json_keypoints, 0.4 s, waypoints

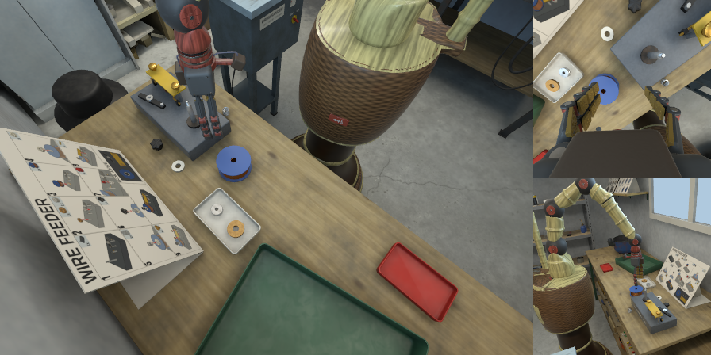R 423 -295 918, 1 0 -100, -83 -55 -1, 91. Camera 748 3 1438, -40 -17 -90, -43 90 2
{"arm": {"points": [421.3, -294.6, 1038.3, 469.5, -264.1, 919.0, 376.6, -325.6, 917.7]}}

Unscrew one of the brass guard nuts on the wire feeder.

{"arm": {"points": [372.3, -405.7, 1081.2, 399.6, -414.2, 961.3, 345.4, -398.9, 961.1]}}
